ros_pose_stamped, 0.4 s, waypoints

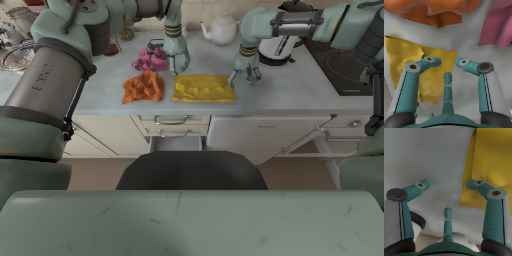R 591 -222 946, 15 -17 -98, 50 86 -7, 79, tips 0 -48 147, 41 24 146, -41 24 147. L 641 63 963, 0 0 -100, 71 70 0, 32, tips 0 24 147, 21 -12 146, -21 -12 146. Base. Head 0 60. Camera 94 -2 1384, 50 0 -87, 0 -100 0
right_pose: {position: {x: 0.5906, y: -0.2216, z: 0.9460}, orientation: {x: 0.257, y: 0.960, z: -0.062, w: 0.092}}
right_gripper: {position: 0.0795}
right_thumb: {thumb_x: 0.0000, thumb_y: -0.0481, thumb_z: 0.1471}
right_index: {index_x: 0.0412, index_y: 0.0237, index_z: 0.1465}
right_middle: {middle_x: -0.0413, middle_y: 0.0236, middle_z: 0.1467}
left_pose: {position: {x: 0.6408, y: 0.0632, z: 0.9628}, orientation: {x: -0.384, y: -0.923, z: 0.000, w: 0.000}}
left_gripper: {position: 0.0321}
left_thumb: {thumb_x: 0.0000, thumb_y: 0.0243, thumb_z: 0.1466}
left_index: {index_x: 0.0206, index_y: -0.0122, index_z: 0.1461}
left_middle: {middle_x: -0.0207, middle_y: -0.0121, middle_z: 0.1464}
base: {forward: 0.0000, left: 0.0000, turn_left: 0.000}
head: {pan: -0.002, tilt: 1.046}

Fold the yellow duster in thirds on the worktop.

right_pose: {position: {x: 0.6040, y: -0.2277, z: 0.9644}, orientation: {x: 0.257, y: 0.960, z: -0.059, w: 0.092}}
right_gripper: {position: 0.0798}
right_thumb: {thumb_x: 0.0000, thumb_y: -0.0483, thumb_z: 0.1471}
right_index: {index_x: 0.0415, index_y: 0.0239, index_z: 0.1465}
right_middle: {middle_x: -0.0416, middle_y: 0.0238, middle_z: 0.1467}
left_pose: {position: {x: 0.6405, y: 0.0640, z: 0.9624}, orientation: {x: -0.385, y: -0.923, z: -0.001, w: -0.001}}
left_gripper: {position: 0.0318}
left_thumb: {thumb_x: 0.0000, thumb_y: 0.0240, thumb_z: 0.1470}
left_index: {index_x: 0.0208, index_y: -0.0124, index_z: 0.1463}
left_middle: {middle_x: -0.0215, middle_y: -0.0129, middle_z: 0.1471}
base: {forward: -0.0004, left: 0.0004, turn_left: 0.000}
